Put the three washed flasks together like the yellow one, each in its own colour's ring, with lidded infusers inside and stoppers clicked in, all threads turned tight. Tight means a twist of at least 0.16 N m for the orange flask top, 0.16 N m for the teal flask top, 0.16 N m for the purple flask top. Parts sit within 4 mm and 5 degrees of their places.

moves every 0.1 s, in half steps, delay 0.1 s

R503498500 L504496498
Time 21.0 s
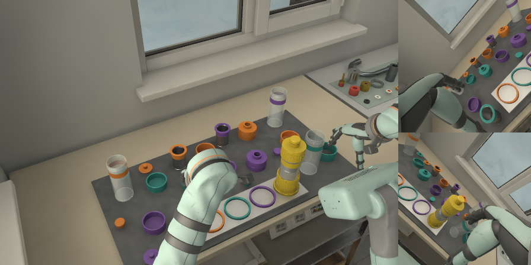C541 R586656411500600500456500590081t513490603i518589604m503590605e653645428 L495661383500600500545500411081t513510603i518411604m503410605e481669316

R504494498 L504492498
R505484496e511484491 L505484496e501488498
R505474493502500501500e519468484 L505474493502500501500e503476492
R506464492e519460484 L507462490e506464487
R507460493e519454484 L507456493e506454487
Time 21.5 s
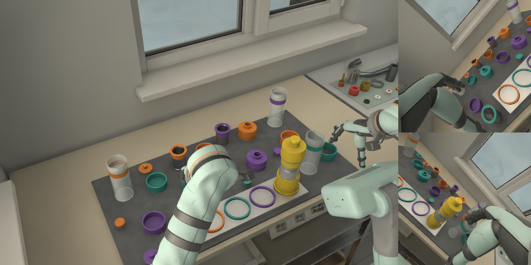C541 R587652411500600501455500590081t513490603i518589604m503590605e655640425 L495657382500600501545501411081t513510603i518411604m503410605e481666315

R504454498502500501500e520448482 L504452498e509446487
R503448500e518444478 L504446498502500501500e509442487
R503448500e515446479 L504446498e510444490
R503454500e513452485 L503454500e508448489
R503458500e511456488 L503458500e507452490
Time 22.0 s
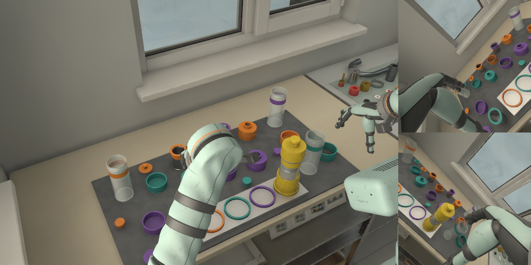C541 R587639410500600501455499590081t513490603i518589604m503590605e660625418 L496643381500600502545502411081t513510603i518411604m503410605e484652311

R502458501e509456487 L503458500e507452490
R503460500e508458489 L503460500e507452490
R503460500e508458489 L503458500e507452490
R503460500e508456489 L503458500e507452493
R503458500e508456489 L503458500e507452493
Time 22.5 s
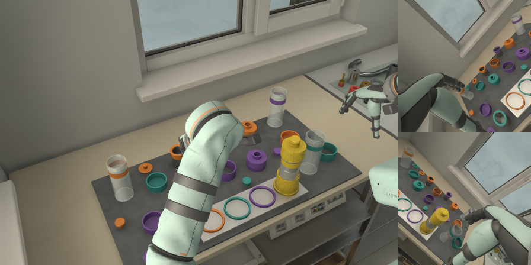C541 R587628410500600501455499590081t513490603i518589604m503590605e663612413 L496632381500600501545502411081t513510603i518411604m503410605e486638307

R503458500e507456490 L503458500e507452493
R503458500e506456487 L503458500e506452495
R503460500e506456487 L503458500e506454495
R503462500e507460490 L503460500e506456495
R502460501e504460491 L503460500500500500500e507456497
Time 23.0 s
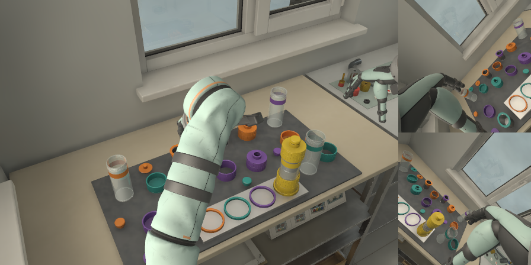C541 R587617410500600501455499590081t513490603i518589604m503590605e666599409 L495621381500600501545501411081t513510603i518411604m503410605e488625305

R502460501e504460491 L503460500e507456497
R503460500e505458489 L503460500e507456497
R503460500e505458489 L503458500e506456499
R504460501e504458491 L503458500e506456499
R503458502e503458490 L502458501e506454499
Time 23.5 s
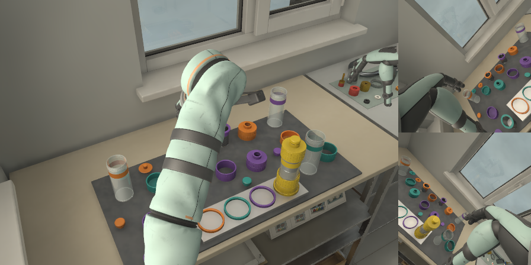C541 R587606410500600501456499590081t513490603i518589604m503590605e667587406 L495610381500600501545501411081t513510603i518411604m503410605e490612303

R502462501e503458490 L503462502e506456499
R502460501498500499500e503458490 L503460502500500500500e504458501
R502458501e503458490 L502458501e506456502
R502460501e503460490 L503460500e504458501
R503464500e503462492 L503464500500500500500e504462501
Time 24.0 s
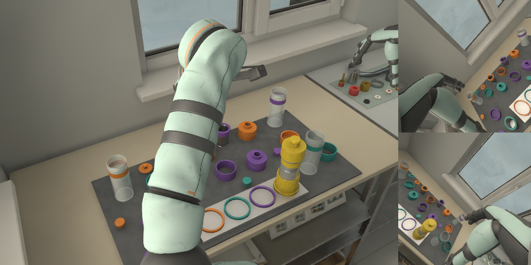C541 R587596411500600500455500590081t513490603i518589604m503590605e668575402 L495600382500600501545501411081t513510603i518411604m503410605e492600302

R503470500e503464495 L502468501e503464500
R502478501e504470498 L502478501e501470498
R503488502e503482500 L503486500
R503496502499500502500e501494498 L503494500
Re500502500 L502498501498500499500
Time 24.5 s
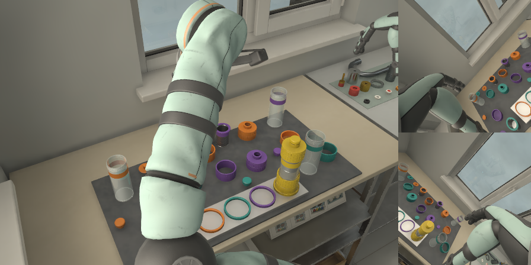C541 R587590411500600500456500590081t513490603i518589604m503590605e669566401 L495595382500600501545501410081t513510603i518411604m503410605e492592301

hold
hold
L505492496
B502501500
L505494496 B509506500
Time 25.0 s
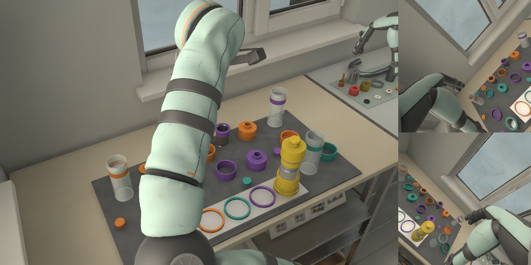C541 R586591412500600500456500590081t513490603i518589604m503590605e669566401 L495595383501600500545500410081t513510603i518411604m503410605e492592301

B520514501
L491502506500500500500 B531521502
L481506509 B541527502
B546531502
B548533502
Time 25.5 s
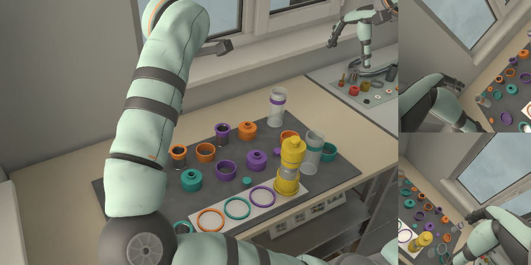C541 R571590420499600500455500589081t513490603i518589604m503590605e655566409 L479594391500600500545500411081t513510603i518411604m503410605e479592309

B547532503
B543529503
R515492489 B535523502
B525516501
B514509500
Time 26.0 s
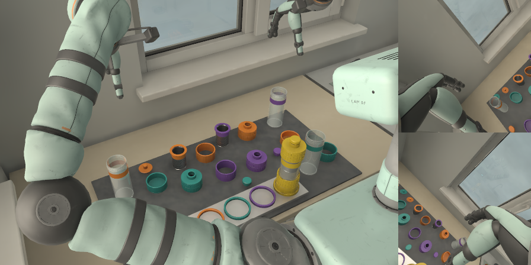C541 R543591434500600500454500589081t513490603i518589604m503590605e629566423 L452595404501600500546500411081t513510603i518411604m503410605e454592321

hold
hold
hold
hold
hold
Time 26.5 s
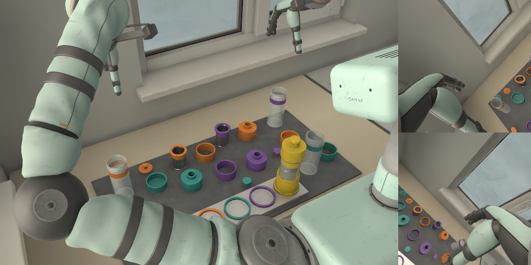C541 R544590434499600500454500589081t513490603i518589604m503590605e626566425 L453594404500600501546501411081t513510603i518411604m503410605e450592323

hold
hold
hold
hold
hold
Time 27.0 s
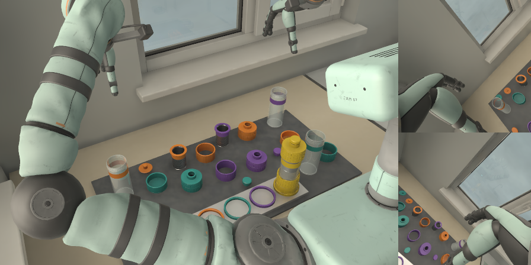C541 R542590435500600500454500589081t513490603i518589604m503590605e625566426 L451595405500600500546500411081t513510603i518411604m503410605e450592324

R506504509t500505501i500495501m500495500 L507508500500498500500t500496501i500502501m500501500
R507514525 L510524503500494500500t500483504i500511503m500506501
R512530542500502500500i500495501m500495500 L517546504500486500500t500496501i500503501m500502500
R518548554t500506501i500497501m500499500 L523564502500480500500t500502500i500499500m500501500
R524564563500504500500t500515502i500491502m500496501 L527576500500474500500
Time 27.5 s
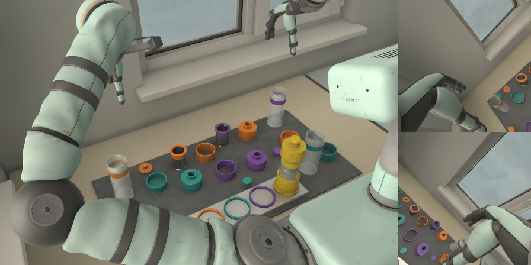C541 R544596442500600500455500589077t513495604i518583606m503584605e627569428 L454603405500600500552500415074t513502606i518417606m503414606e449593322

R526572567t500503501i500499500m500499500 L526582498500468500500t500504499
R523576568500504500500t500509501i500495500m500496500 L523580499500464500500
R521578567500504500500t500493499i500504499m500500499 L520580499500464500500
R520578568502504501500 L516584499500466500500
R520576568502504501500i500504499m500501500 L514590498500468500500
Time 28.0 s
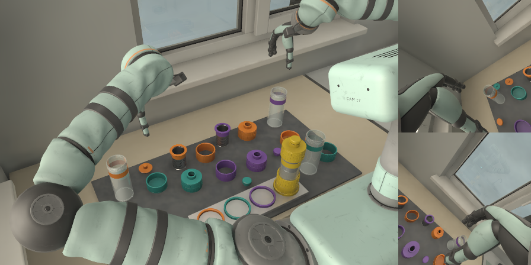C541 R550617461500600499458501591067t513501606i518580606m503582605e634580437 L459626406500600500576500435081t513508604i518414605m503413605e448596322

R521576567500504500500 L515594496500472500500
R521578567500504500500 L516596494500476500500
R523576568502506501500 L515598493500484500500
R522574569 L511598491500490500500
R520574568502504501500 L511598488500492500500
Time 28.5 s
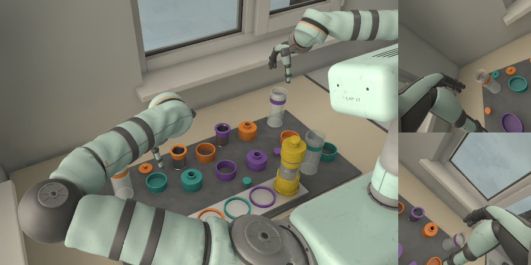C541 R555639481500600500462500593073t513496605i518582605m503582605e638593444 L463654405499600500589501454081t513508604i518414605m503413605e446602329

R522574569500504500500 L509598487501492498500
R522572572500504500500 L506598487501490498500
R522570572503504500500 L504600488500488500500
R521570574503504500500 L501600491500490500500
R521566574502504501500 L499596494
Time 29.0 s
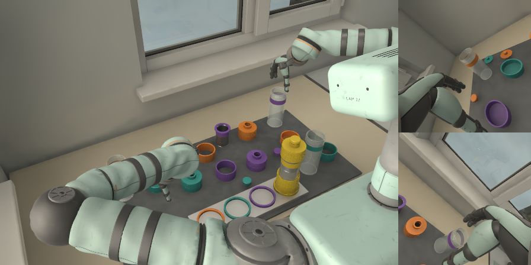C541 R561660501500600500466501594073t513496605i518582605m503582605e637605448 L464683402500600500593500462081t513508604i518414605m503413605e444614335

R519556567502504501500 L494582498
R517546559 L493568500
R513532544502502501500 L493550503
R508518530 L494536501
R505506513 L497518500
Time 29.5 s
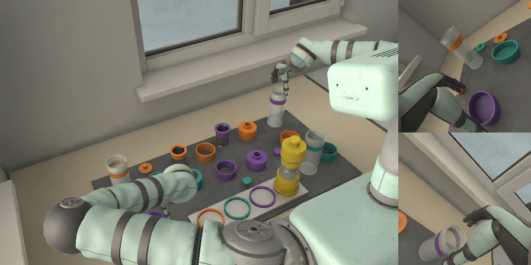C541 R565675517500600499468501595073t513496605i518582605m503582605e633616452 L462703403500600500593500463081t513508604i518414605m503413605e443627339

hold
R501496498
hold
hold
hold
R501496496 L501494498
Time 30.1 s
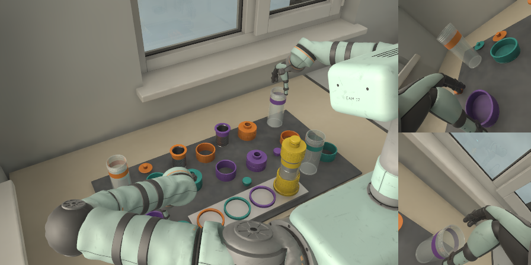C541 R566675519500600500468500595073t513496605i518582605m503582605e632617452 L462705403500600500593500463081t513508604i518414605m503413605e443629340

R501494496 L502494497
L502494497
Le501492506
hold
hold
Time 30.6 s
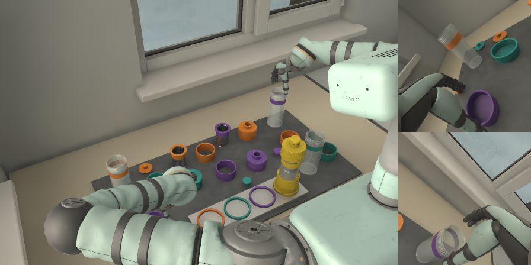C541 R566675519500600500468500595073t513496605i518582605m503582605e632617452 L462704403500600500593500463081t513508604i518414605m503413605e443628340

L499506502
L498514506t500496500i500501500m500502500
L500522503t500494500i500503500m500504500
L501526498i500503500m500504500
L501522498t500495500i500500499m500505500
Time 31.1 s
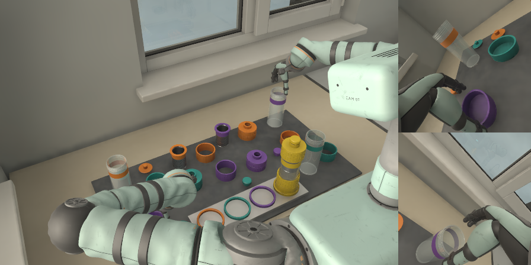C541 R566675519500600500468500595073t513496605i518582605m503582605e632617452 L462708403500600500593500463073t513503604i518419607m503416605e444630341

L501514498t500495500i500498499m500505500
L501508498t500494500i500497498m500505500
L501504498t500495500i500492498m500505500
L501502498t500499500m500505500
Lt500498500m500500499
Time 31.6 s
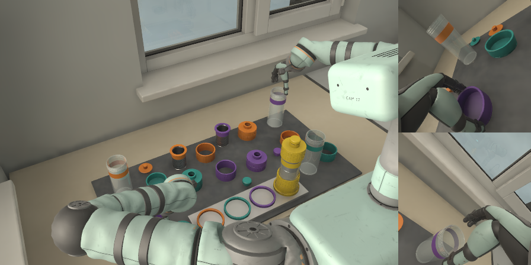C541 R566675519500600500468500595073t513496605i518582605m503582605e632617452 L462712404500600500593500463066t513498604i517417606m504422605e444632342

Lt500494500i500501500m500501500
Lt500489500i500505501m500502500
Lt500488500i500506501m500503500
Lt500489500i500505501m500506500
L500496497m500508500
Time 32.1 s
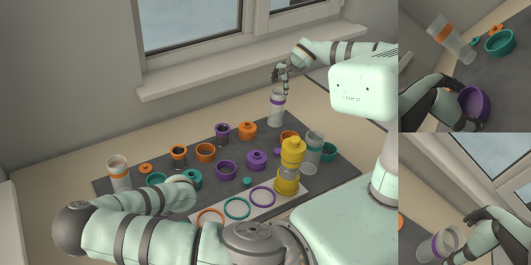C541 R566675519500600500468500595073t513496605i518582605m503582605e632617452 L462712404500600500593500463063t513495604i518419606m503421605e444633342

L500486497
L501474498
L507454500500502500500
L514438505499504502500
R502496497 L532434513499512502500
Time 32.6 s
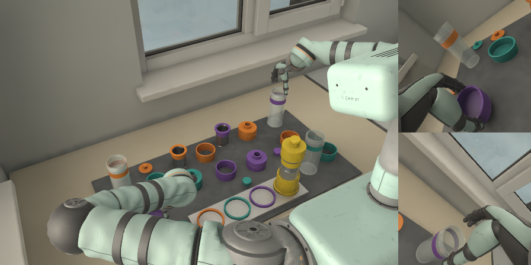C541 R566675519500600500468500595073t513496605i518582605m503582605e632617452 L462705404500600500593500462062t513495604i518419606m503421605e444629341

L554438521500518500500
L571448528500522500500
L583458532500524500500
L593470531500526500500
L596480531498528499500e531494571
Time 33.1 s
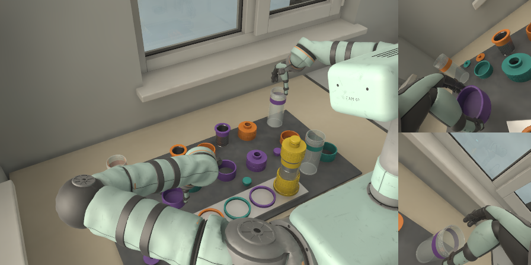C541 R566675519500600500468500595073t513496605i518582605m503582605e632617452 L480691411499600500584501445062t513495604i518419606m503421605e446623349

L596488527498528499500
L598494525500528500500
L599502523501528498500
L598508520501528498500t498490500m501508500
L597512519501528498500
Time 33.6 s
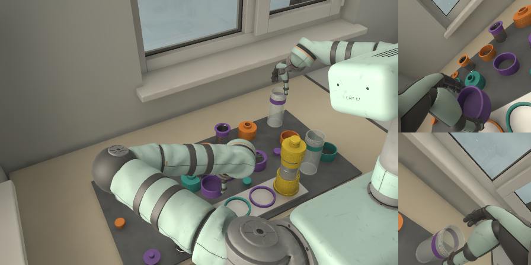C541 R566675519500600500468500595073t513496605i518582605m503582605e632617452 L507690419499600499566500425062t513495604i518419606m503421605e457624369

L596518517501526498500
L594526515501526498500
L590532515500524500500
L577532513501520498500
L564530511501516498500t501490500
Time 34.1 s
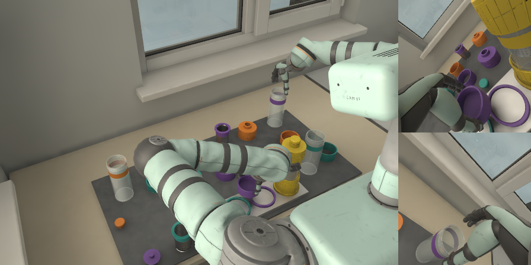C541 R566675519500600500468500595073t513496605i518582605m503582605e632617452 L533698424499600499546500411062t512495604i518419606m504421605e473632385

L544524507501510498500
L527516504501506498500
L512508501
hold
hold
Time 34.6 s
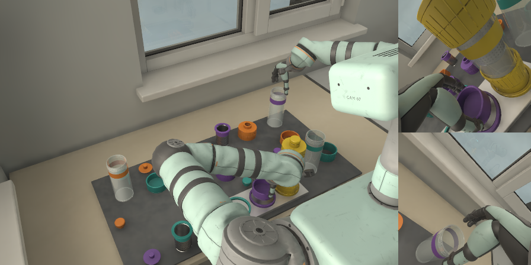C541 R566675519500600500468500595073t513496605i518582605m503582605e632617452 L542703426500600500540500408062t513495604i518419606m504421605e481638390

L500496497
hold
hold
L498498496
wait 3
L499500494
L499506492500500503500
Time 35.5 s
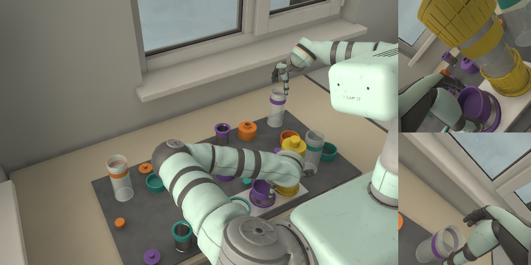C541 R566675519500600500468500595073t513496605i518582605m503582605e632617452 L542703426500600500540500408062t513495604i518419606m504421605e481639389

L499512494
L500514497
L500514497
L500514497
L500510497
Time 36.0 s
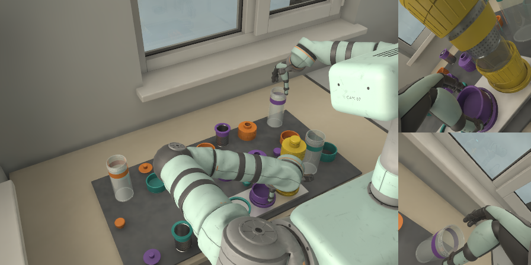C541 R566675519500600500468500595073t513496605i518582605m503582605e632617452 L542707426499600500540501408062t513495604i518419606m504421605e482641389

L498506496
hold
Lt500492500i499501500m500505500
Lt500497500i500501500m500502500
Lt500501500i500499500m500499500
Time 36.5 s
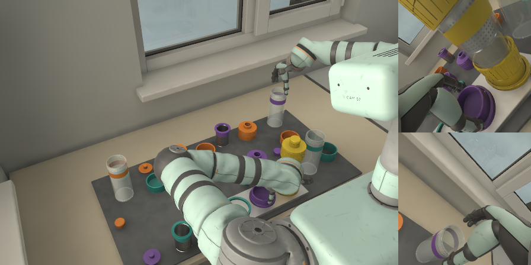C541 R566675519500600500468500595073t513496605i518582605m503582605e632617452 L542709426499600500540500408062t513495604i518419606m504421605e482643389

L501498498t500501500m500499500
L501496498t500502500i500498500m500498500
L500484497t500502500i500498500m500498500
L497470498t500507500i500497499m500495500
L492454501t500510500i500496499
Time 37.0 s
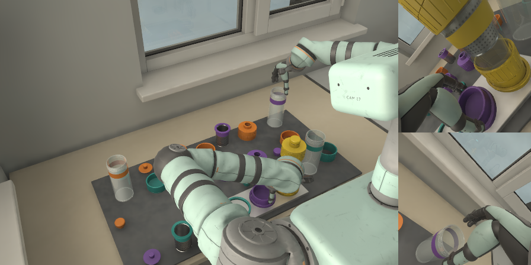C541 R566675519500600500468500595073t513496605i518582605m503582605e632617452 L542707426499600500540501408068t513498604i518416606m504419605e482642389

L481440509500498500500t500506500m500499500
L458438524500494500500t500505500i500495499m500498500
L440446540500494500500i500497499m500498500
L426462553501494498500i500499500
L422478562501494498500i500501501
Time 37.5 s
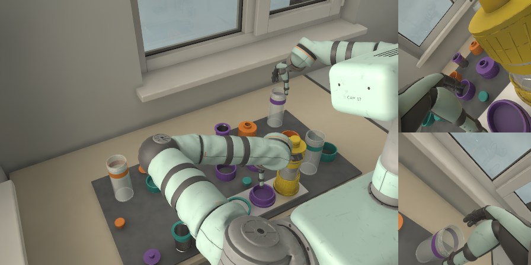C541 R566675519499600500468500595073t513496605i518582605m503582605e632617452 L532693433499600500543500410081t513508604i518412604m504414606e475632387

L431500566500494500500
L444518566500494500500
L461536556
L479548544
L492542526
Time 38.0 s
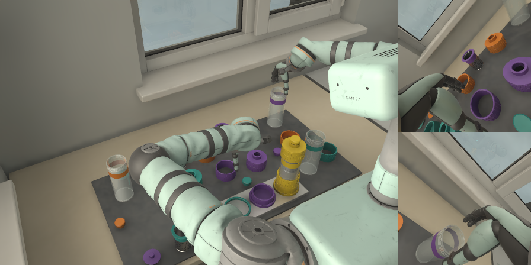C541 R566675519500600500468500595073t513496605i518582605m503582605e632617452 L516698451500600499547499412081t513508604i518413605m504414606e471635383

L496530509
L497516500
hold
hold
hold
L502504501
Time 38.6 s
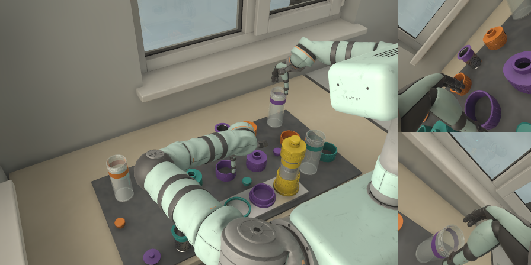C541 R566675519500600500468500595073t513496605i518582605m503582605e632617452 L515704453500600500547500412081t513508604i518413605m504414606e472641383

L503512502t500495501i500504501m500502500
L502520501t500493501i500506501m500504500
L501524498t500493500i500506500
L500520497m500504500
L500514497t500496500i500503500m500504500
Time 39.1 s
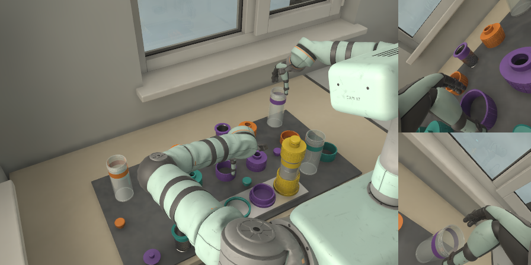C541 R566675519500600500468500595073t513496605i518582605m503582605e632617452 L516708454500600500547500412071t513502605i518419606m504417606e474644384

L500508497t500494500i500504500m500504500
L500504497t500494500i500505500m500505500
Lt500499500i500501500m500505500
Li500498500m500505500
Lt500496500i500502500m500500499
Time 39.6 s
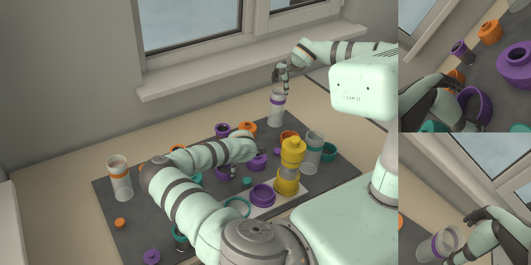C541 R566675519500600500468500595073t513496605i518582605m503582605e632617452 L515711454500600500547500412064t513499604i518422605m504423606e475645384

Lt500491500i500505500m500501499
Lt500487500i500508500m500502500
hold
L500494497t500488500i500508500m500505500
L500484497
L501472496
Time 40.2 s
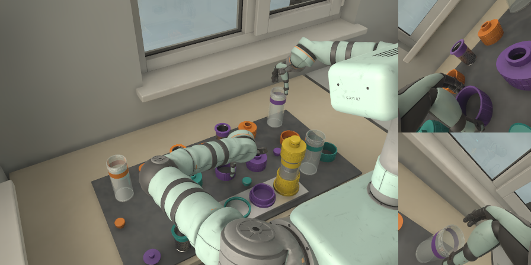C541 R566675519500600500468500595073t513496605i518582605m503582605e632617452 L516711454500600500547500412061t513497604i518423605m504423605e474645384

L501450491e492468501
L502430484e486454500
L509426467e482454495
L517434448e481458492
L533448435t502488500i499508501m500501500e490462497
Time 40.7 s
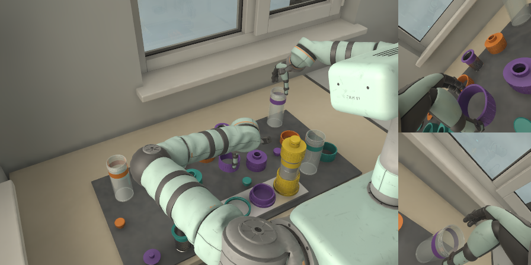C541 R566675519500600500468500595073t513496605i518582605m503582605e632617452 L517695449500600500547500412060t512497604i518423605m503425605e471636383

L551466428
L568486428
L578504435498502499500
L575520445
L564530455
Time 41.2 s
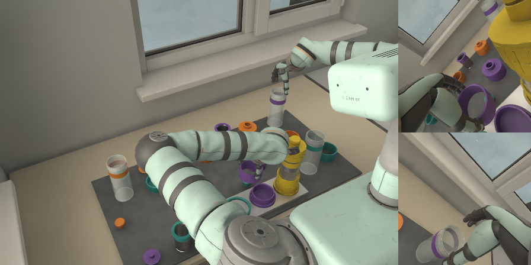C541 R566675519500600500468500595073t513496605i518582605m503582605e632617452 L534691432500600500546500411060t513496604i518422605m503424605e474630386

L542526468500500500500
L523518482
L510508490
hold
hold
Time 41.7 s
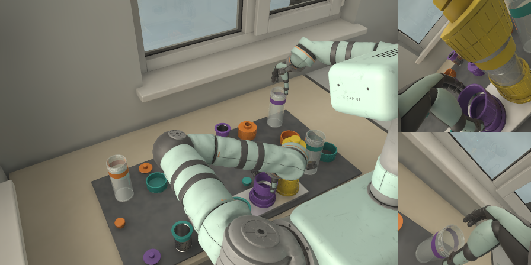C541 R566675519500600500468500595073t513496605i518582605m503582605e632617452 L542697426500600500546500411060t513496604i518422605m503424605e482633391

hold
R498500499 L495500497502500497500
R496504502 L492502494505500493500
R495506504 L491502491506500492500t500489500i499510500m501502500
R496508502t500501500i500497500m500497500 L491502491506500492500
R500518500t500503500i500495500m500495500 L495506494
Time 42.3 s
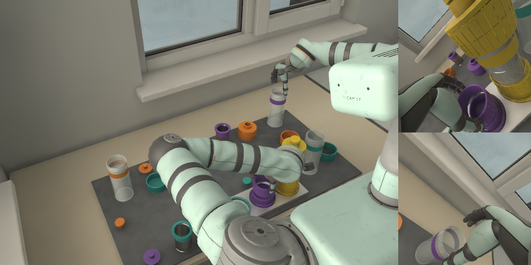C541 R565676520500600500468500595073t513496605i518582605m503582605e631618452 L541698426504600503546501411060t513496604i518422605m503424605e479635389

R500526497i500495500m500495500 L500510497
R500524497t500503499i500495500m500495500 L501508498
R500518497t500503499i500495500m500495500 L500504497
R500508497t500503500i500495500m500495500
R500502497t500505500i500495500m500495500 Lt500492500i499506500m500501500
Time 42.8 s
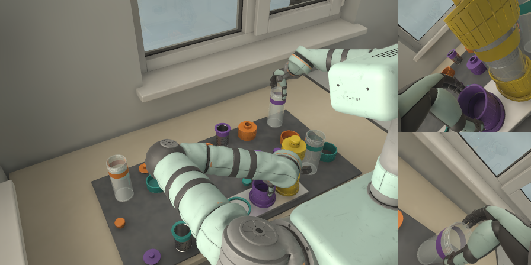C541 R565683520500600500468500595062t513501604i518575605m504575605e630622453 L541700425506600504546501411060t513496604i518423605m504425605e478637388

R501500496t500506500i500495500m500495500 L500498497t500497500i500502500
Rt500505500i500495500m500495500 Lt500501500i500499500m500499500
Rt500501500i500499500m500499500 Lt500501500i500499500m500498500
Rt500505500i500497500m500499500 L500498497t500502500i500498500m500498500
Rt500510500i500495500m500498500 Lt500502500i500498500m500497500
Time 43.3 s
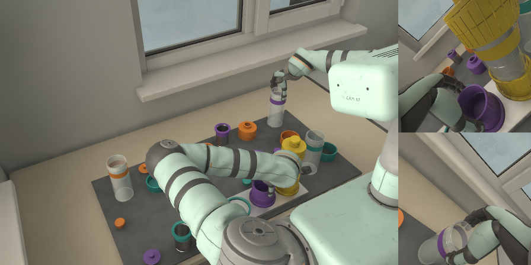C541 R565684520500600500468500595054t513503604i518570605m504570605e630622453 L541701425506600504546501411064t513498604i518421605m503423605e478637388

R498496496t500511500i500494500 Lt500506500i500495500m500494500
Rt500511500i500493499m500496499 Lt500509500i500493500m500492500
Lt500507500i500496500
hold
Rt501511500
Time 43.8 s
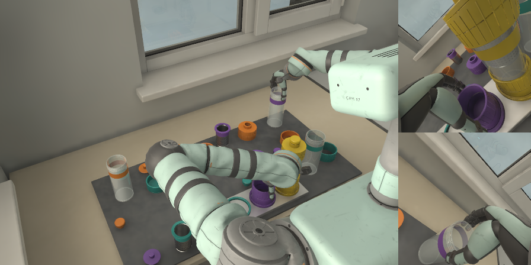C541 R565684520500600500468500595052t512505604i518570605m503570605e630622453 L540701425506600504546501411080t513507604i518414605m503415605e478637388

hold
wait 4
R499482494 L500486497t500499500i500501500m500501500
R499466494 L498474496
R497442493501494498500 L493460500
R492420487501488498500 L487450505t500497500i500503500m500503500
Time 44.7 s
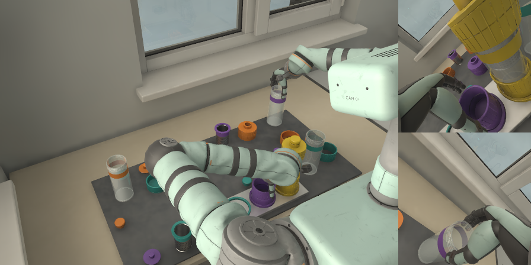C541 R565681520500600500468500595052t513505605i518570605m503570605e630620452 L540698425506600504546501411079t513506604i518415605m503415605e478636388

R484404474500482500500 L468450514499502502500t500495501i500504501m500502500
R474402460500478500500 L445454525t500497500i500502500m500502500
R467408447500476500500 L427464534499502502500t500499500m500501500
R459418434500476500500 L418474540498502503500
R455430424500474500500 L416482543498502503500
